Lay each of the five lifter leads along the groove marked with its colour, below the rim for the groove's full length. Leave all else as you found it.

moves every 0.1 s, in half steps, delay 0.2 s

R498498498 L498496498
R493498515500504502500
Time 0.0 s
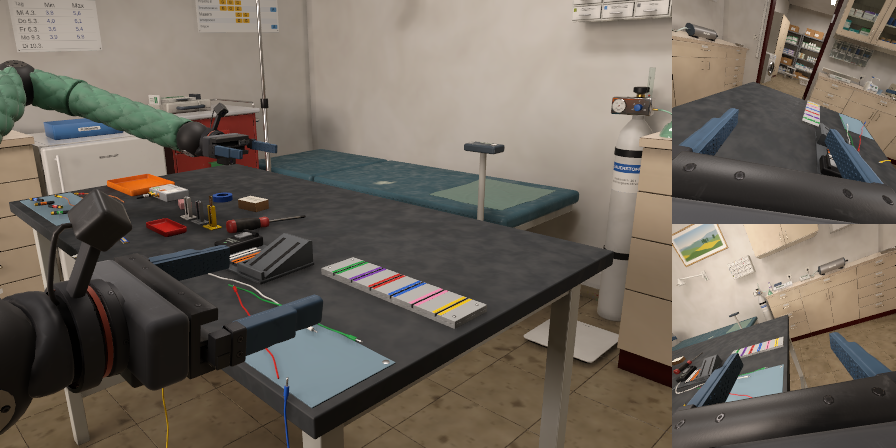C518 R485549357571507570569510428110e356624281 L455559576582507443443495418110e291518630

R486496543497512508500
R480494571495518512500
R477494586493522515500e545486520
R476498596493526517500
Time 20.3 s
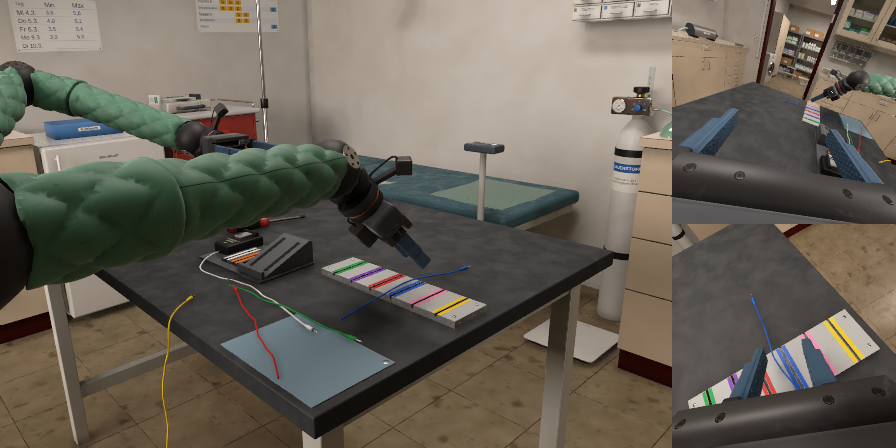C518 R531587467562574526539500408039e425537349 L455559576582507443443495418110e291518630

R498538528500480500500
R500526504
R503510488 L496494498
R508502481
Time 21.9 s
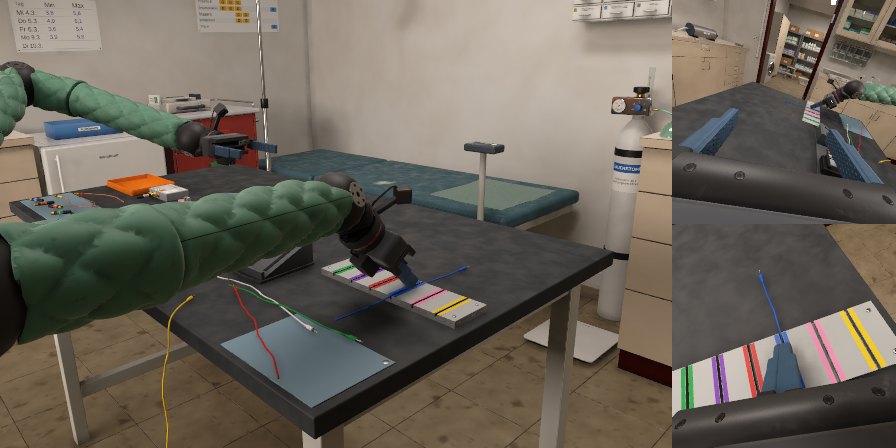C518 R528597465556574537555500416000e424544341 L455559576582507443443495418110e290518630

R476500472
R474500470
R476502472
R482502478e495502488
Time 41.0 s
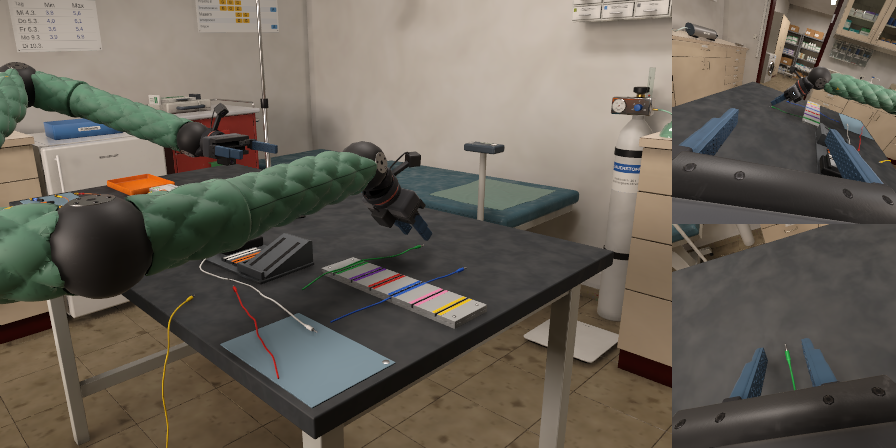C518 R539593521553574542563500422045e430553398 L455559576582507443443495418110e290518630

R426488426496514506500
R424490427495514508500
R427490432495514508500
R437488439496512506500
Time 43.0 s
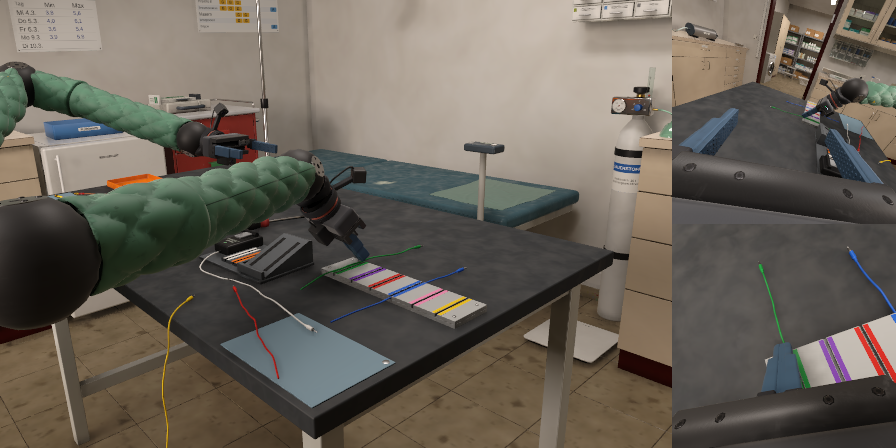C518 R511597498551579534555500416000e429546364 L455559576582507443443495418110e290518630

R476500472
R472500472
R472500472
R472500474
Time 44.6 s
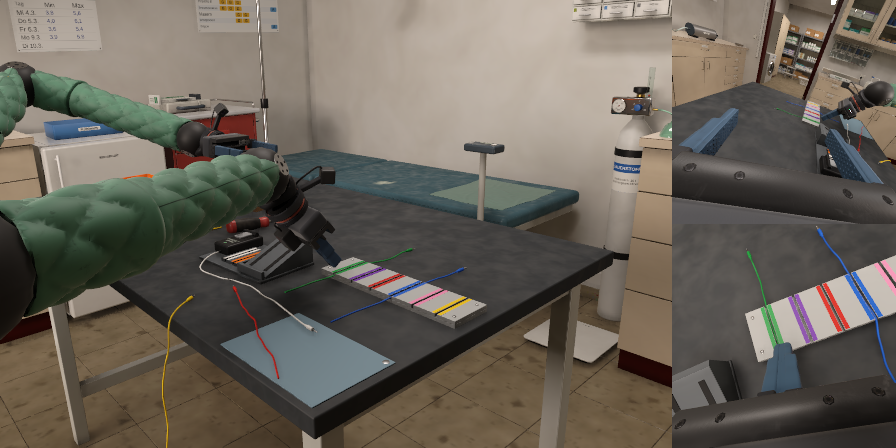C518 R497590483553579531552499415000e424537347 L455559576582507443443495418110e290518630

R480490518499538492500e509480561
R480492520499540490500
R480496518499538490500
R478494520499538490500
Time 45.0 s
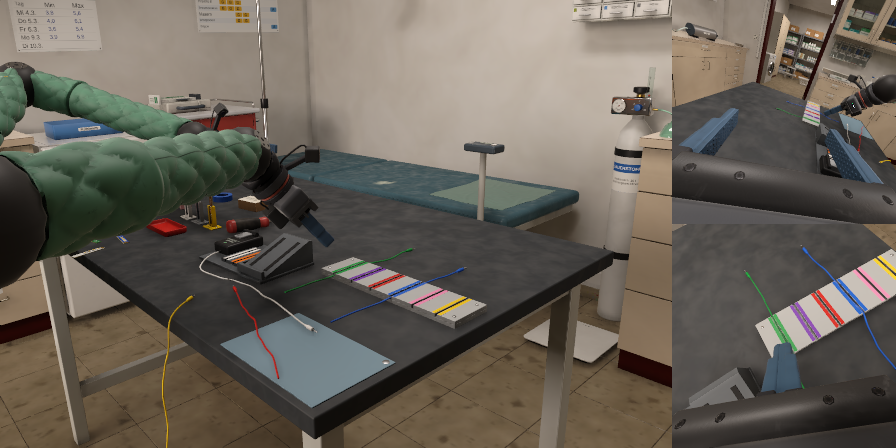C518 R494585487562576518531497405000e426531357 L455559576582507443443495418110e291519630

R478494518499538490500
R480494518499538490500
R480496518499538490500
R481496516499538490500
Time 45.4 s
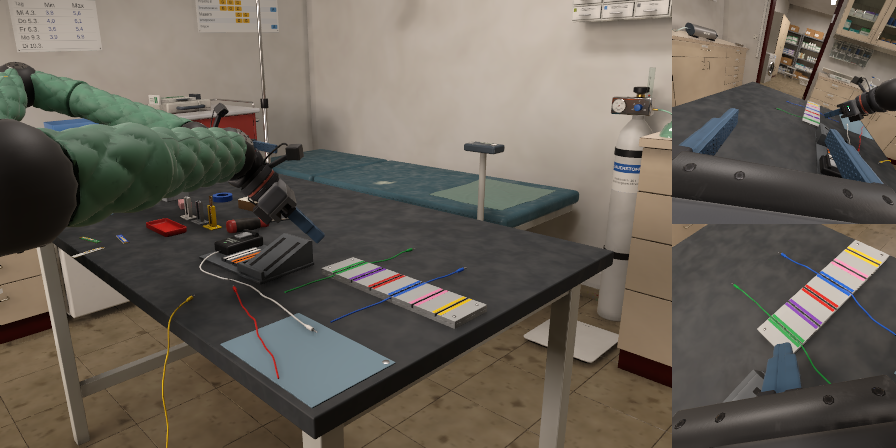C518 R491585491570572499504495400000e427528370 L455559576582507443443495418110e291519630

R479496516497538490500e501498586
R478494518497538492500e499500588
R478494520499538492500e497502590
R478496518499540490500
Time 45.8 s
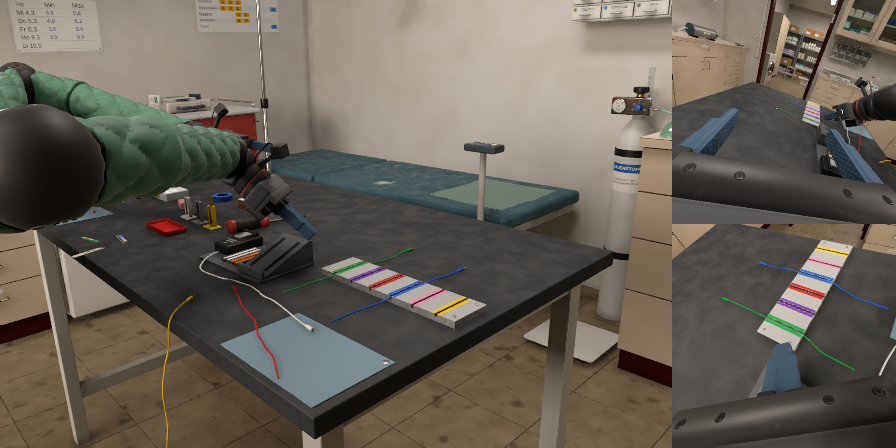C518 R487585495571567479477494403000e427527386 L455559576582507443443495418110e291518630

R478496518499538490500
R478496518499538490500e487496589
R478496518499538490500e476470596
R476492520499538490500e469462602
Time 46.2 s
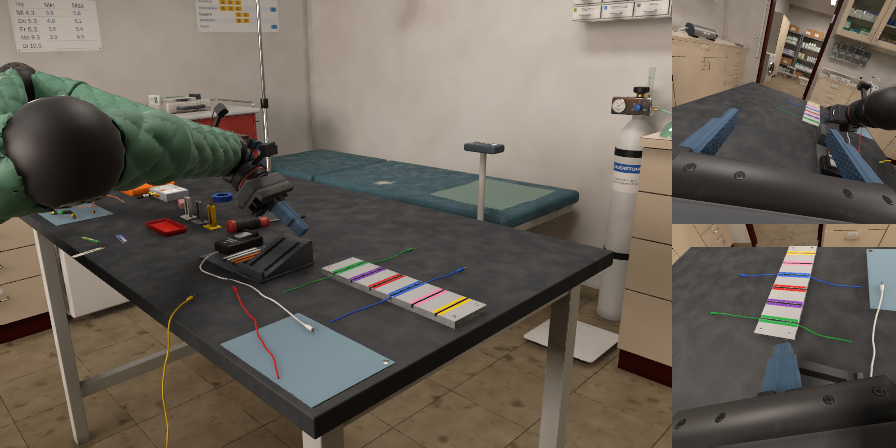C518 R483584500567562459450496413000e426526401 L455559576582507443443495418110e291519630

R476492520499536492500e472480594
R478494518499532492500e475494582
R487498509498520496500e483502557
R494496501500508498500e493508532
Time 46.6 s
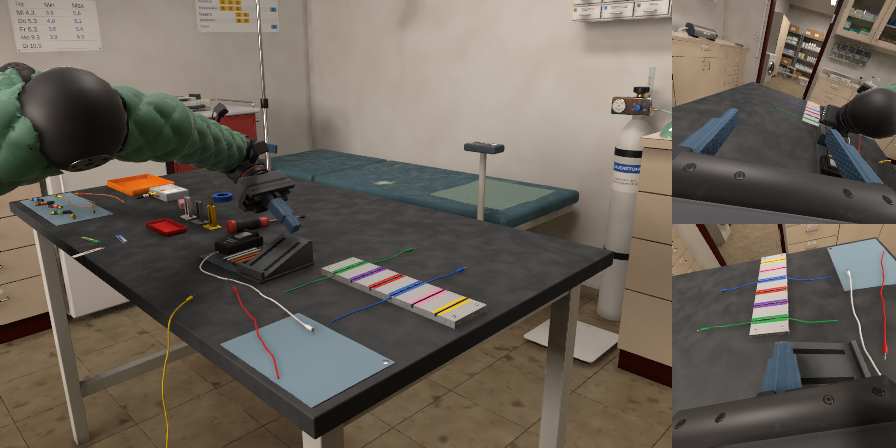C518 R479584504557557441429499430000e420519418 L455559576582507443443495418110e291518630

R496496498
hold
hold
hold
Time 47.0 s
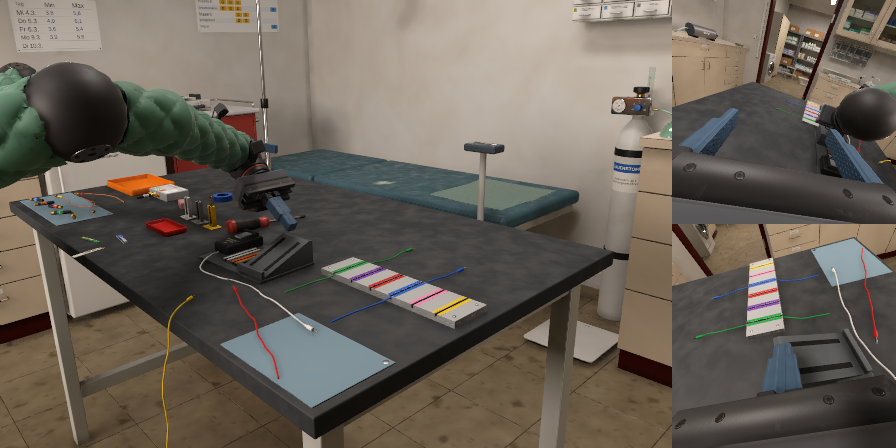C518 R478584505554556438425500434000e420519420 L455559576582507443443495418110e291518630

R500498498
hold
hold
R498498498
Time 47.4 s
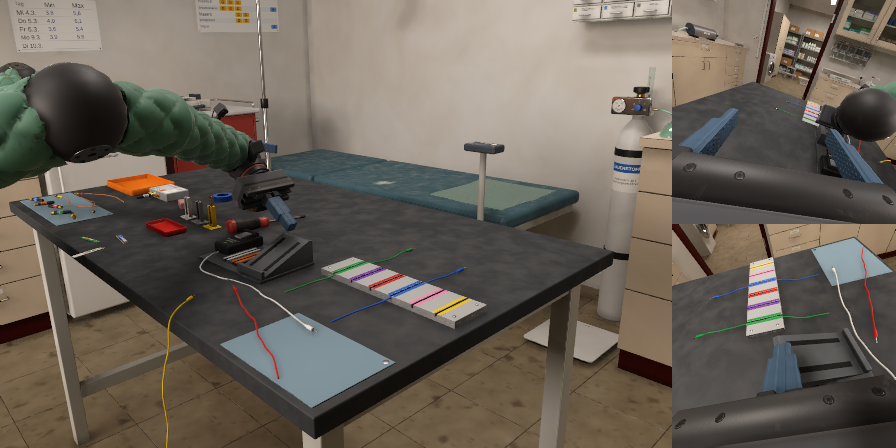C518 R478584505555556438425500434000e420519420 L455559576582507443443495418110e291518630

hold
hold
R498498474502498502522e501494490
R500500448506496504500e499466466
R505500420507496507500e505466436
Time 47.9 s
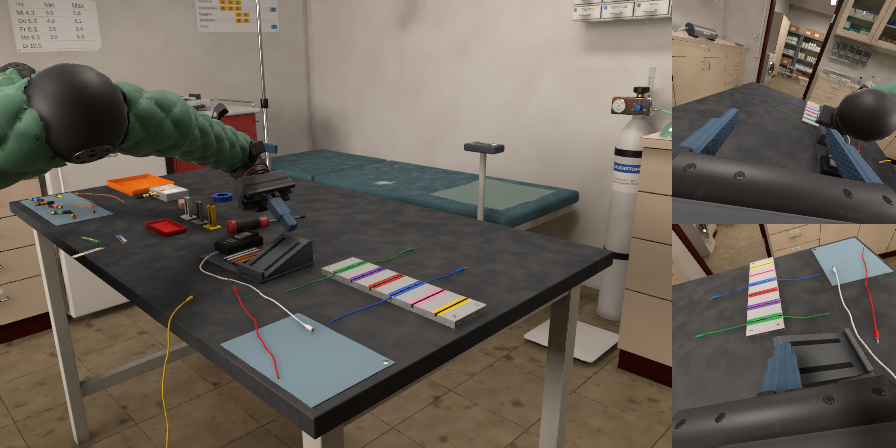C518 R478584504555556438425499434000e420518418 L455559576582507443443495418110e291519630

R506500408509494509500
R506506400509492511500
R507504396509492511500
R505504396509492511500
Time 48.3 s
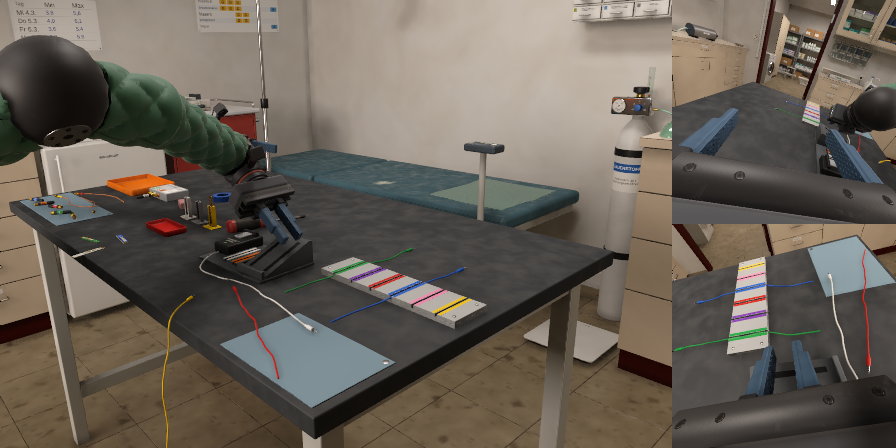C518 R479585489554562443428500431022e421512405 L455559576582507443443495418110e291519630

R504504398509494509500
R505504396509494509500
R504504398509492511500
R504504398509492511500e491506395
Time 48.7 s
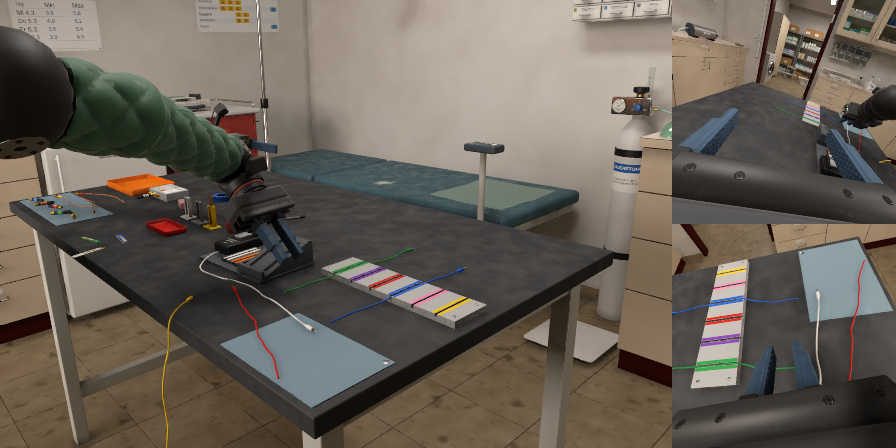C518 R480587465553570452432500426022e422510374 L455559576582507443443495418110e291519630

R506504402509494511500
R505502416507494509500
R501502438505496506500
R499500464
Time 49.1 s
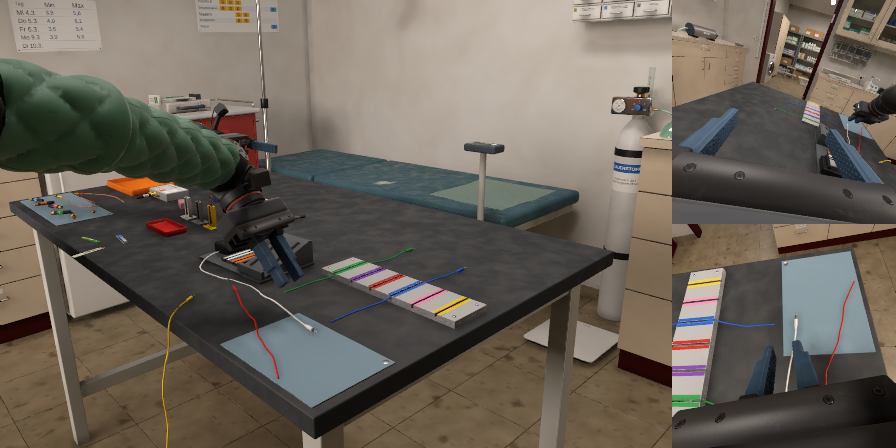C518 R481588445550576459437500423022e418511351 L455559576582507443443495418110e291519630

hold
hold
hold
hold
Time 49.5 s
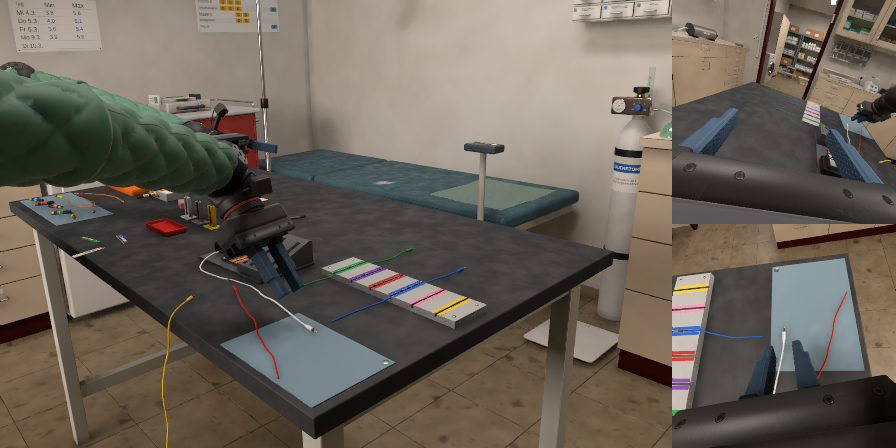C518 R482589441549578460437500422022e417512346 L455559576582507443443495418110e291519630

hold
R507502491
R517510485
R528520476
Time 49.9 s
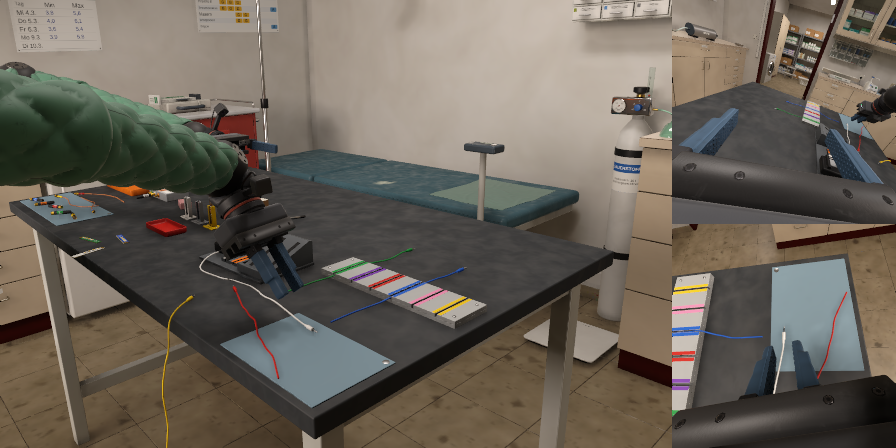C518 R482589440549578460437500422022e417512346 L455559576582507443443495418110e291519630

R535526471
R530532474500498498500
R517534483e510522505
R505528492
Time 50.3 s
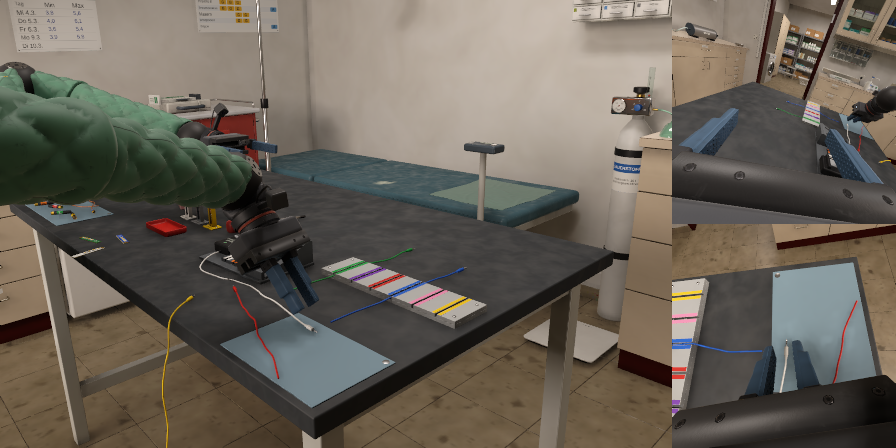C518 R489595435549578460437500422022e418516343 L455559576582507443443495418110e291519630

R498520498500500500500
R496514500
hold
hold
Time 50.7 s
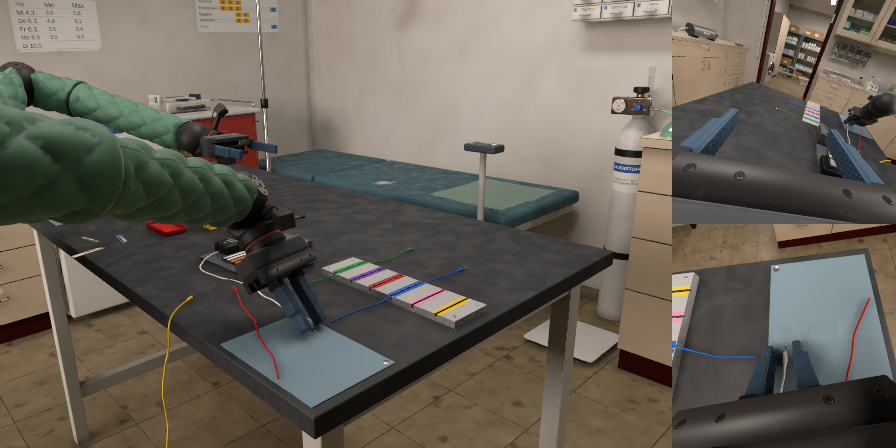C518 R490600434550577460438500422022e419518343 L455559576582507443443495418110e291518631

R498498498500500500478
R498496498
hold
R498492498
R498478502500496500500
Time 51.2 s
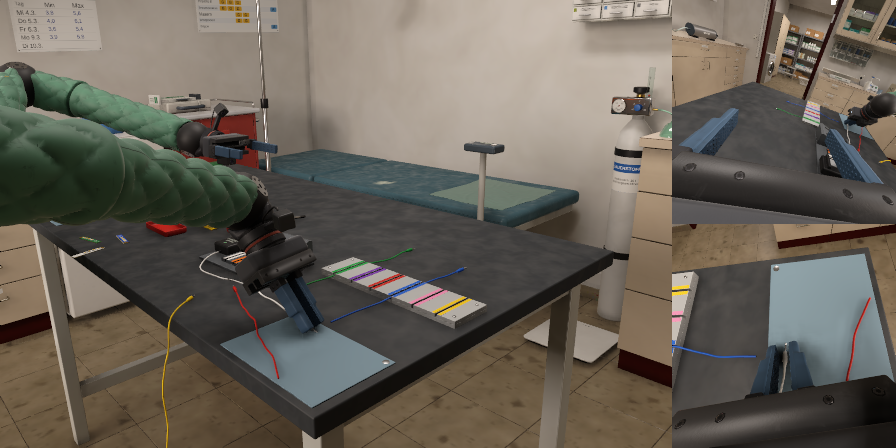C518 R490600434550577460438500422005e419518343 L455559576582507443443495418110e291519631

R496456506500492500500
R491428509500486500500
R487408515500482500500e482456497
R480398528502480500500e482452502
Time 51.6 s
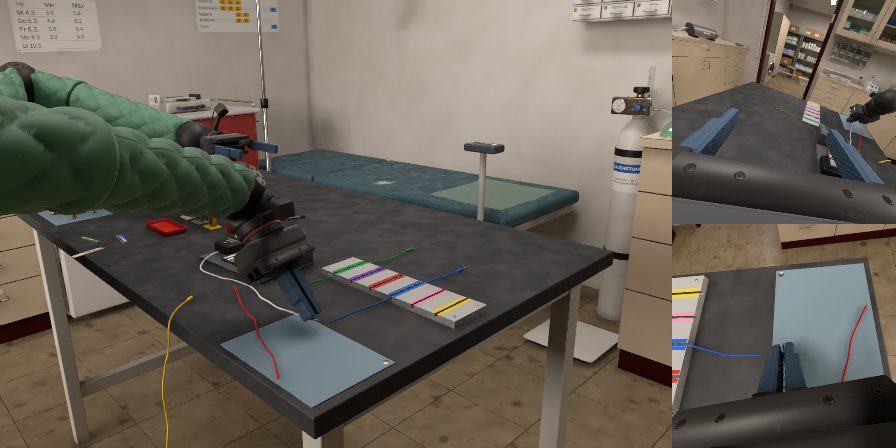C518 R489594435551577462441500419005e418516343 L455559576582507443443495418110e291518630

R475398540502480500500e485456511
R470402550500480500500e488458519
R467406553500480500500e490460525
R465408555500480500500e490462527
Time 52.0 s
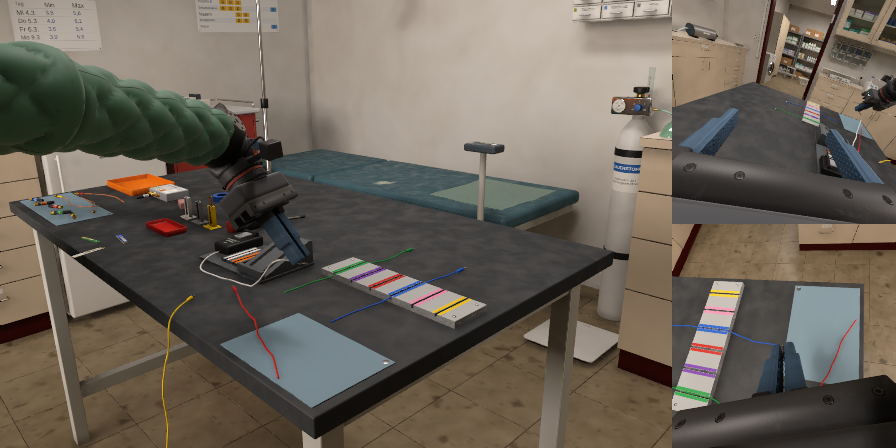C518 R485571444556577471455500411005e412503342 L455559576582507443443495418110e291519630

R465406557500478500500e490464527
R465410559500478500500e491466531
R467412561500478500500
R470414572502476500500
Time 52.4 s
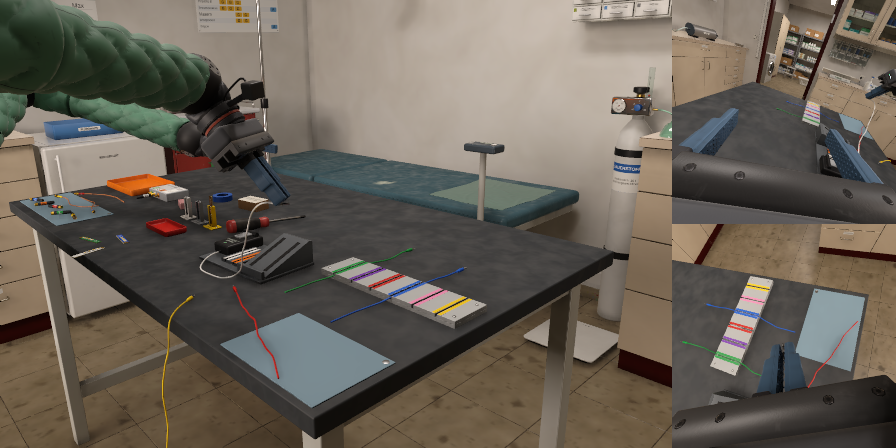C518 R479555454560577479467500406005e410496345 L455559576582507443443495418110e291519631

R477422580502476500500
R482434591500474498500
R486444595500474498500
R492452602500474498500e510494577
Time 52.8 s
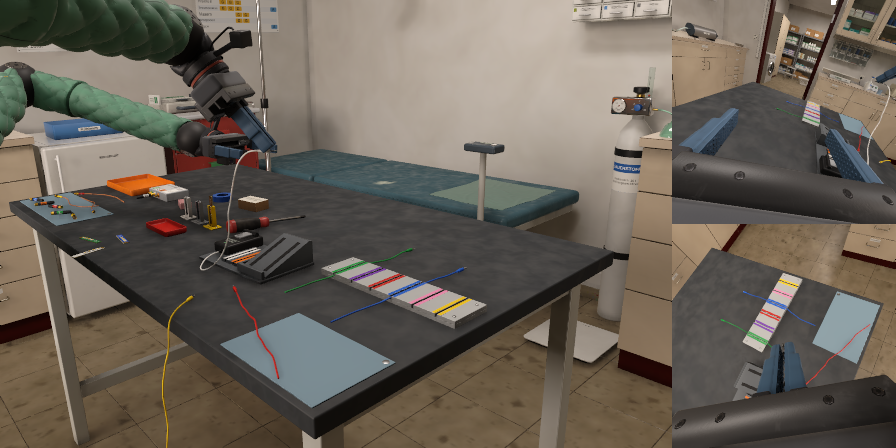C518 R473537473562578491486500401005e408489355 L455559576582507443443495418110e291519631

R495458608502472498500e511498583
R497462608502472498500
R499462610502472498500
R499464608500472496500
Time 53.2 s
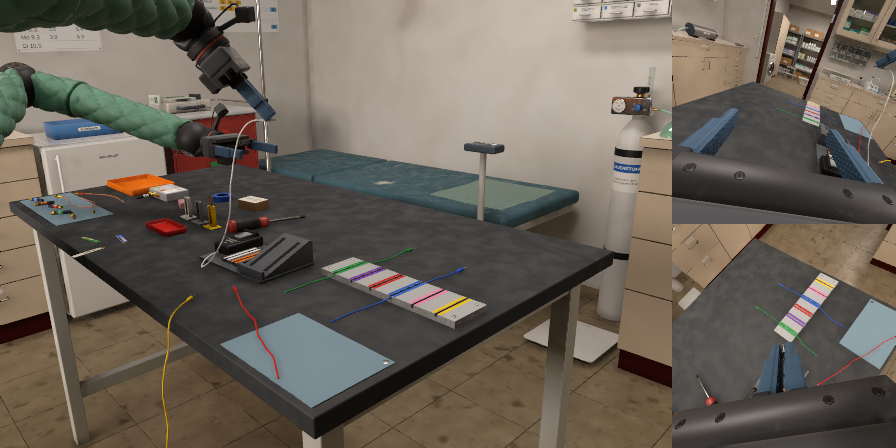C518 R473528496563577503505500400005e410487370 L455559576582507443443495418110e291519630

R498466600500474496500
R497470584502478498500
R497478560502484498500
R497486532502490498500
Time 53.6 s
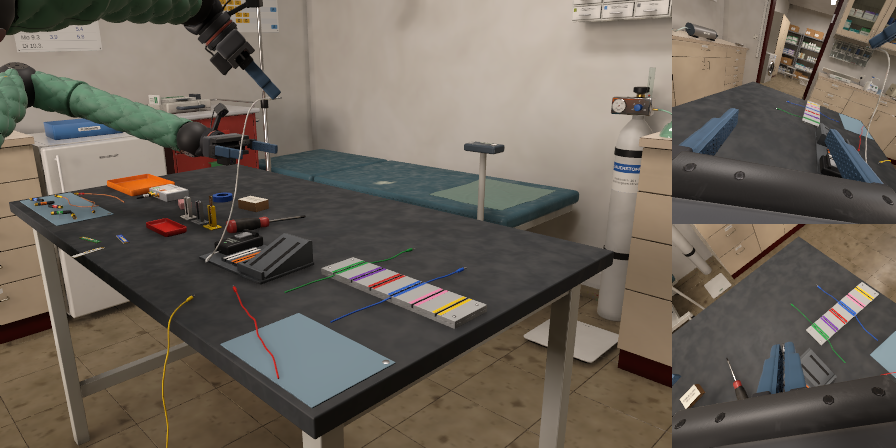C518 R473522515563577514522499402005e411488382 L455559576582507443443495418110e291519630

hold
hold
R496498498
hold
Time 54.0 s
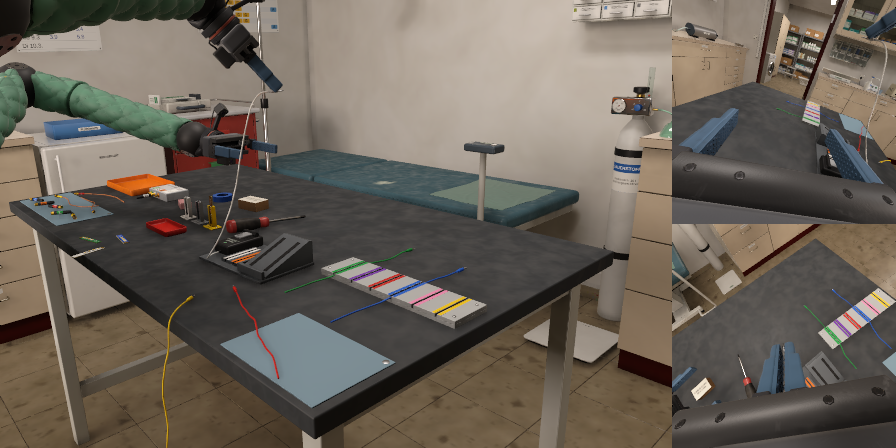C518 R473520521562576518527500404005e412489387 L455559576582507443443495418110e291519630

hold
hold
R509510509500498500500
R522524522500494500500
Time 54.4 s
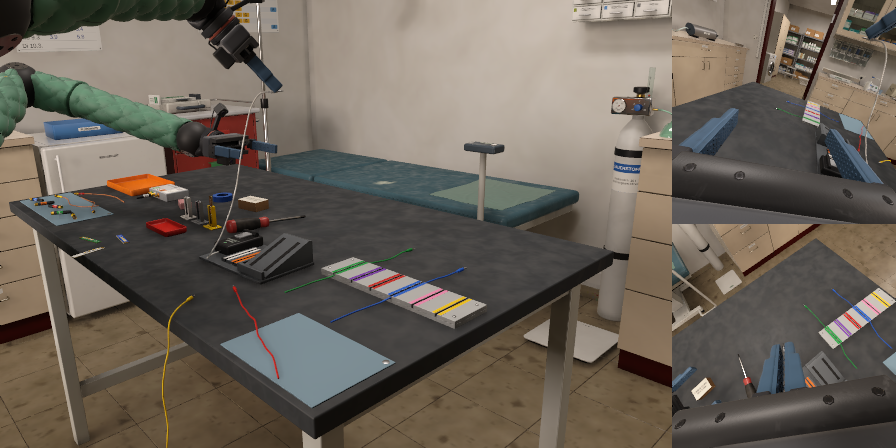C518 R473521521562576518527500404005e412489388 L455559576582507443443495418110e291519630

R539542537500490498500
R550552546500488496500
R554560553502486496500
R554558553502486498500
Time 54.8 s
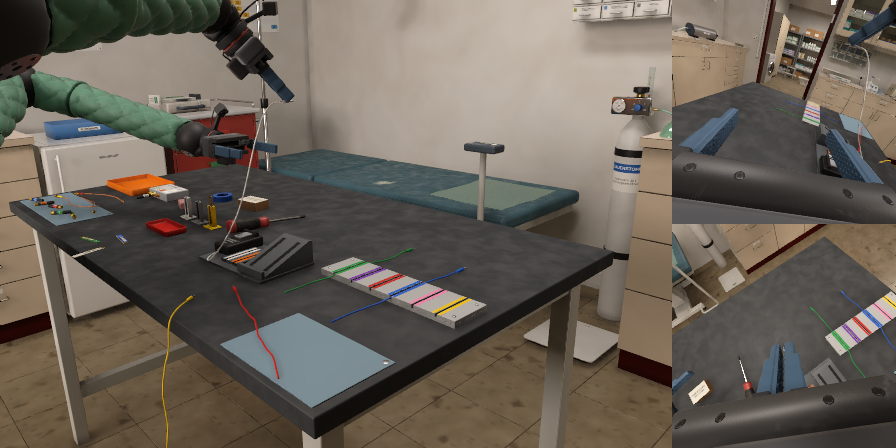C518 R481529529561576521533500406005e415496394 L455559576582507443443495418110e291519631

R556560553502486498500
R556564553500486496500
R552568550502488496500
R546572548502490496500
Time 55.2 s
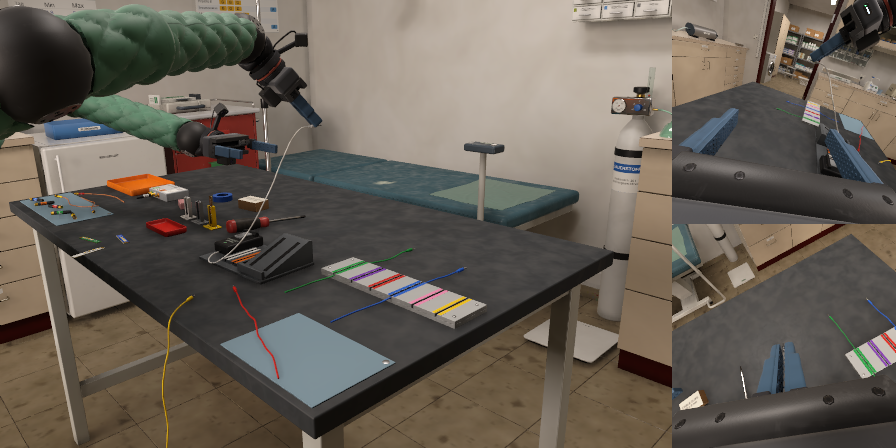C518 R492541539560575527541500409005e419505402 L455559576582507443443495418110e291519630

R545580542502490496500
R537584539
R531588533500496498500
R526592528500498498500
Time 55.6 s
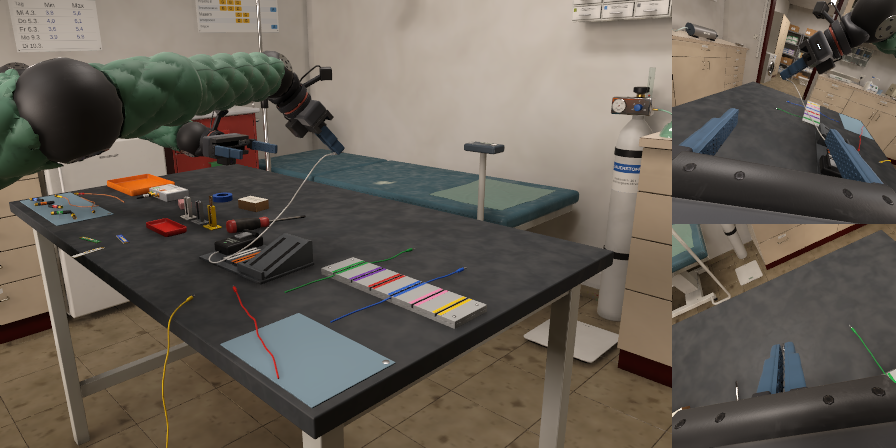C518 R503560549559574532548500412005e422521414 L455559576582507443443495418110e291519630

R522594524502498498500e502568550
R518594522e500568550
R514586519e496564548
R511574513e499578538
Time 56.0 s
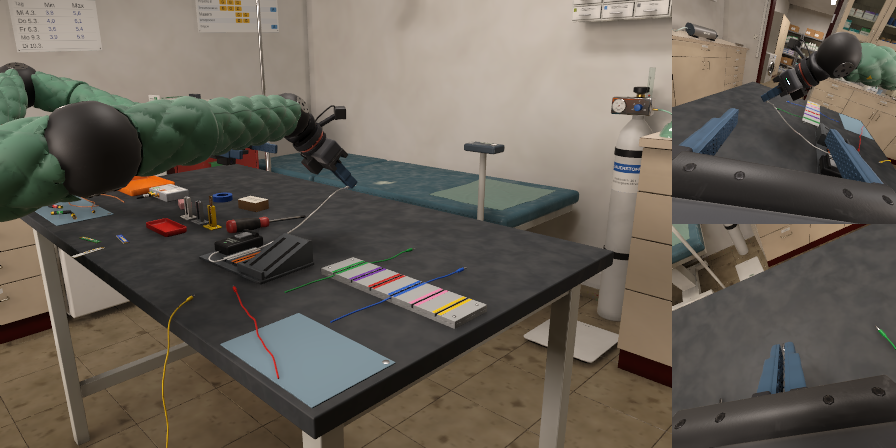C518 R509580555559574534549500413005e423533421 L455559576582507443443495418110e291518630

R505562508e503594532
R502554502e504608522
R500542498e500584518
R500534498e495554516
